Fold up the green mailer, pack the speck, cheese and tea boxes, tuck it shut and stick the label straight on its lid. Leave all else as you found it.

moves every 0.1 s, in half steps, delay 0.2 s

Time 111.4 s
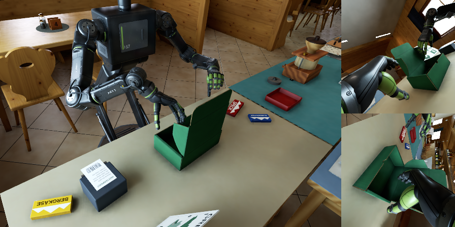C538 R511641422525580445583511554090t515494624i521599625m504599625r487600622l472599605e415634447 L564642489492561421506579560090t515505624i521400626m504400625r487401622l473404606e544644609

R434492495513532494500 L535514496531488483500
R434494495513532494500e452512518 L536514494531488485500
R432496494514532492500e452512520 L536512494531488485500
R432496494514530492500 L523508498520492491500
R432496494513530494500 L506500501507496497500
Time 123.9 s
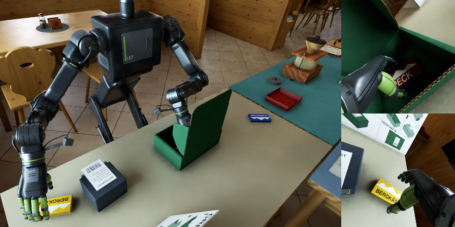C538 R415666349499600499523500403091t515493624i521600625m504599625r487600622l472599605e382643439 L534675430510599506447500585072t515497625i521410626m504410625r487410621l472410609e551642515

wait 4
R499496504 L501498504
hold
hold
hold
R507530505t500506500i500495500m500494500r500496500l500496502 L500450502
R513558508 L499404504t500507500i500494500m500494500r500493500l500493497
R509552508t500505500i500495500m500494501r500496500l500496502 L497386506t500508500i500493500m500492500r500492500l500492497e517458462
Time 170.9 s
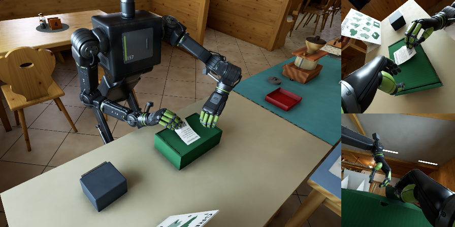C538 R522653435591525468515406470000t514544623i521553625m503553625r488545619l473550609e410664495 L554648439505599512560487579032t515477624i521430626m504430625r487429622l472427609e571621520

L470498476
L442500451
L427506441500502498500
L434512446
L458516464
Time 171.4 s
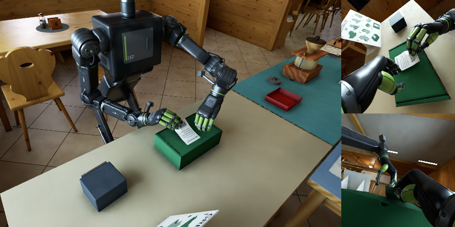C538 R522652435591525468515406469000t514544623i521552625m503553625r488545619l473550609e410664495 L547648432505599512561487579032t515477624i521430626m504430625r487429622l472427609e568621515

L480518486
L492522497
R500498502 L494524499
L496524499
Rt502522490i498480490m502489494 L496522499
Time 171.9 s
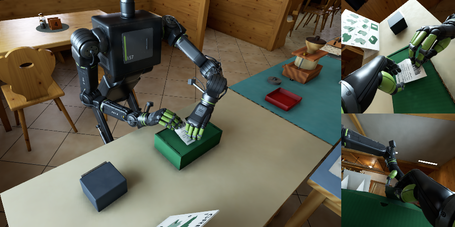C538 R522652435591525468515406469000t514544623i521552625m503553625r488545619l473550609e410664495 L539653425505599513561487578032t515477624i521430626m504430625r487429622l472427609e563622507

R500496500t500508497i499493497m501496498 L498514502
Rt500499500i500501500m500501500r500501500l500501500 Lm500498501
R500494498t500497500i500503500m500503500r500504500l500504500 L501512504i500497501m500497502
Rt500500499i501500500m500501500r500501500l500501500 Li500496501
R500496498t500499500i500502500m500502500r500502500l500502500 Li500495501
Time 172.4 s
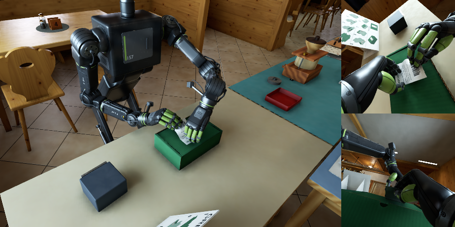C538 R522652435591525468515406469000t514542623i521554625m503554625r488546619l473551609e410664494 L538656424505599511561488578029t515477624i521433625m504432624r487429622l472427609e562624507

R500496498t500494500i500506500m500507500r499508501l500506500 Lm500496502
R500494498t500487501i500509500m500510500r499514501l499511500 Li500494501m500495502
Rt501485501i500508500m501508500r500511502
R498498500t501487501r500510502l500508500 Li500494501m500495503
R497498504t502491501l500506500 Li500493501
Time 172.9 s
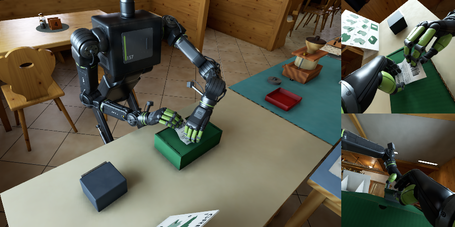C538 R522651434591525468515406469014t514533623i521561625m503562625r487557620l473560609e410664494 L538656425505599511561488578030t515477624i521432625m504432624r487429622l472427609e562624508

R497498506l500504500 Lm500494503
R497498504r500502500 Li500493501
R500500502t502500500
Rt503501500 Lm501493503
Rt503503500
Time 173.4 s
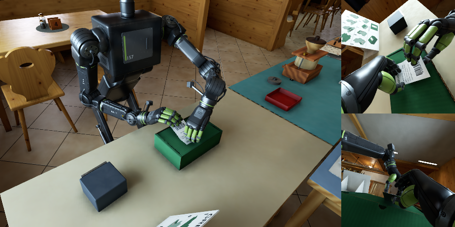C538 R521651435591525468515406470027t514522624i521564625m503564625r487565621l472567609e410664494 L538656425505599511561488578030t515477624i521431625m504432625r487429622l472427609e562624508

R500498500t503504500 Lm501492503
Rt503504500 Lm500492503
Rt502503500
Rt502503500 Li501494501
Rt502503500 Lm500491503
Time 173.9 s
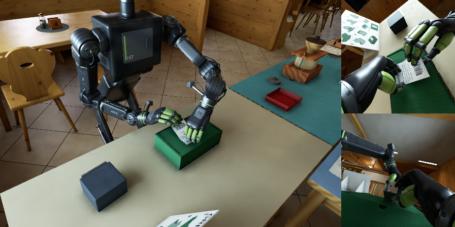C538 R521651435591525468515406469023t515526624i521564625m503564625r487565621l472567609e410664494 L538656425505599511561488578031t515477624i521430625m504431625r487429622l472427609e562624508

hold
R498498502t501502500 Li501495502
R498500502t499500500 Lm499491504
R498500502
R498500502 Li500496501
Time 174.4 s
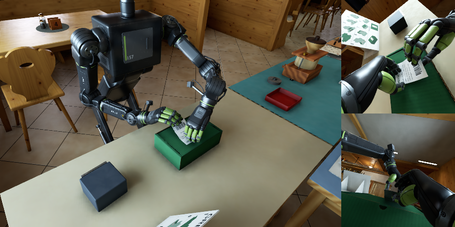C538 R521651436591525468515406470020t517529624i521564625m503564625r487565621l472567609e410664495 L538656425505599511561488579032t515477624i521429626m505430625r487429622l472427609e562624508

R498500500t499500500
hold
hold
Li501496500
hold
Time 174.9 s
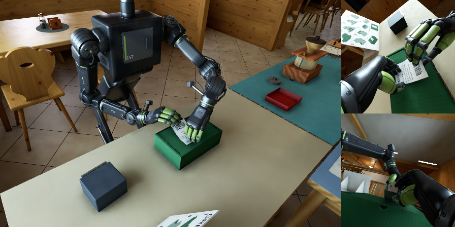C538 R521651436591525468515406470020t515529624i521564625m503564625r487565621l472567609e409663495 L538656425505599511561489578032t515477624i521430626m504431626r487429622l472427609e562624508

R501500496 Lm500491502
Li500497500
R500502498 Li500498500
Lm500490503
hold
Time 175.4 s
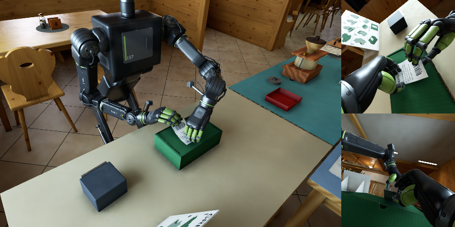C538 R521651436591525468515406469020t515529624i521564625m503564625r487565621l472567609e409664495 L538656425505599511561489578032t515477624i521428626m504431625r487429622l472427609e562624508

R498498500 Li500499500
R495498503
R490498508
R490498510 Li499500500
R490498510 Lm499489503
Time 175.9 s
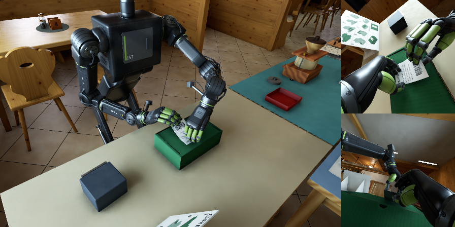C538 R520651436591525468515406469020t515529624i521564625m503564625r487565621l472567609e409663495 L538656425505599511561489578032t515477624i521428625m504431625r487429622l472427609e562624508

R485498514 Li499501500
R481496517
R476490522
R470486523500498502500t500494500i500507500m501506500r500506500l500506500 L502512502i500501501m500489504
R467488502500494512500t500482500i500518500m501516500r500512501l499518500 L500502502i500502501
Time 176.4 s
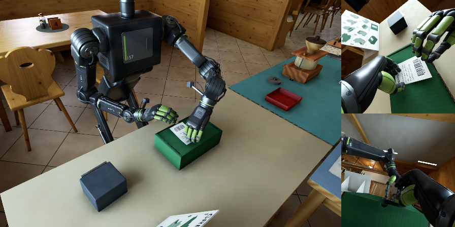C538 R517651440591525468515406469020t515529624i521564625m503564625r487565621l472567609e405662499 L538656425505599511561488578032t515477624i521429625m504431625r487429622l472427609e562624508

R465490478498492524500t500471500i500529500m500529500r500529500l499526498 L497492504
R465490466497490528500t500468499i500533499m500536500r500533501l498528494 L496484501
R463490465497490528500t500476499i500524499m500526500l501519493 L491478505i500500499m501494501
R465490466497490528500t500485498r500514499 L472476530m501504498
R465490467497490530500l501504498 L458484554m500509497
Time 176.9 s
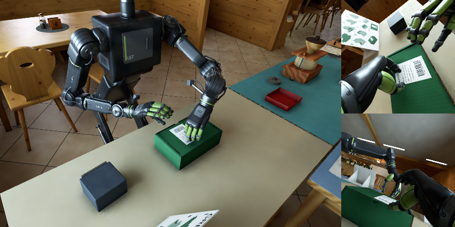C538 R507648438588540473533410473086t515497625i521599625m504599626r487598623l471598606e390659489 L538654425505599512561487578036t515477624i521431626m504420629r487429622l472427609e562623507

R465488469497490530500i500501500r500503499 L468504543
R467488470497490530500 L486520520m500505498
R467490466497490530500 L497528506m500502499
R471492469497490526500 L500526502
R481494482497494516500 L500516502
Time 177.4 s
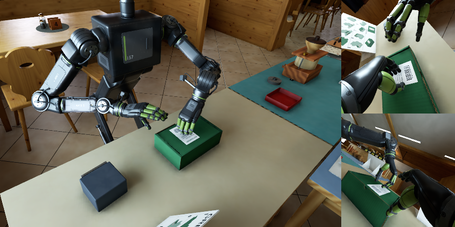C538 R497646429575562480559422479096t515487623i521606624m504606626r487607622l472604602e374646457 L531654433506599512561487578032t515477624i521430625m504429625r487429622l472427609e563626512

L501504504
L503486505
R502498502500500500500 L506468499i501499501m500498502
L525466474m500499501
L540482454
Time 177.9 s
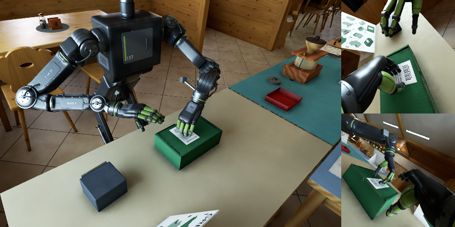C538 R494645425570569482567428482096t515487623i521605624m504606626r487607622l472604602e369634444 L531655433505599512561487578031t515477624i521430625m504430625r487429622l472427609e563627513

L533502463m500501499
L513516484
R501498504 L504524501
L501526504
L502516502
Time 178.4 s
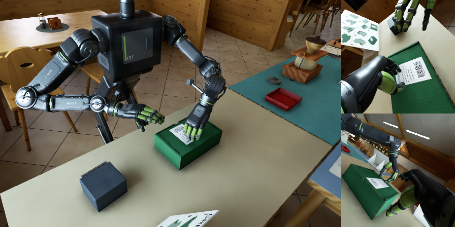C538 R494646425570569482567428482096t515487623i521605624m504606626r487607622l472604602e369634444 L537654425505599513561487578032t515477624i521430626m504430625r487429622l472427609e562623507

L502504502m500499501
L502488502i499498500
L497472508
L476468530
L455480557e516510533
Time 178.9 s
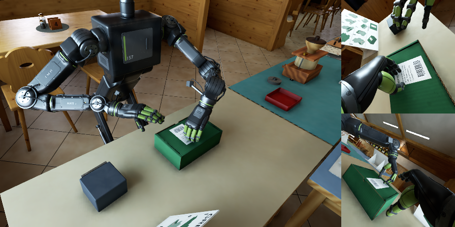C538 R494645425570569482567428482096t515487623i521605624m504606626r487607622l472604602e369634444 L537655425505599512561487578031t515477624i521431626m504430625r487429622l472427609e562624507

L447492568i500501500
L453500559
L471512538
L489522516
L495526505
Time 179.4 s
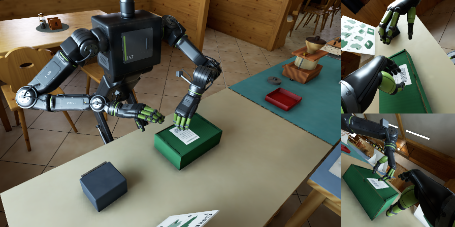C538 R494645425570569482567428482096t515487623i521605624m504606626r487607622l472604602e369634444 L526652438506599512561487578031t515477624i521430625m504430626r487429622l472427609e565627514

L497526504
L499514504
hold
Li501499500
L503506505
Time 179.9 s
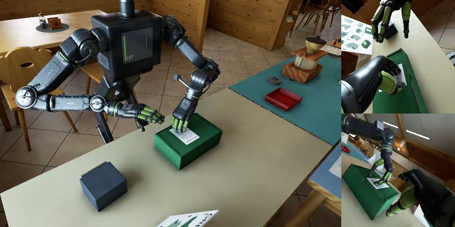C538 R494645425570569482567428482096t515487623i521605624m504606626r487607622l472604602e369634444 L525657439505599512561488578031t515477624i520431625m504431625r487429622l472427609e564630517

Lm500498501
hold
hold
hold
R501496504
R503496507 Li500499500
Li500498501m500497502
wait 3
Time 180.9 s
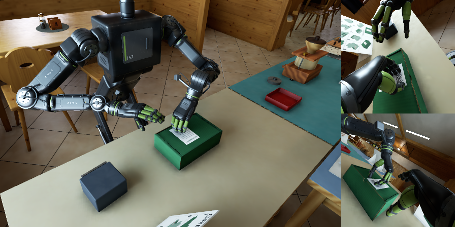C538 R494645426570569482567428482096t515487623i521605624m504606626r487607622l472604602e369634444 L525657439505599511561488578031t515477624i521430625m504431625r487429622l472427609e564630517

R492490497 L501490504t500509500i500488500m500486501r500491500l500491500
R485482491 L506472509502500500500t500521500i500473499m500477501r500482500l500480499
R481480491 L529460530497496506500t500528501i500467498m501468500r500470500l499474495
R481480491 L556458552492492511500t500525499i500478498m500474498r500475500l500481493
R481478493 L568460567489490514500t500517497i500491499m500485498r500483499l500488494
R483478493 L567460569489490514500t500508498i500497500m500495499r500492499
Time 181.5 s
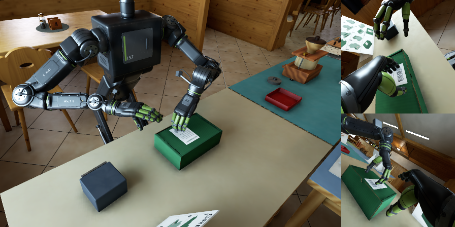C538 R491643424570569482567428482096t515487623i521605624m504606626r487607622l472604602e366630443 L528652441504599511560489579074t515495625i521405626m504408627r487411623l472408608e566628519

R483480493 L566460566490492512500
R481480491 L566460564490492512500
R480480488 L568462565489492514500
R481480491 L568462565489490514500
R481480491 L566462566492490513500
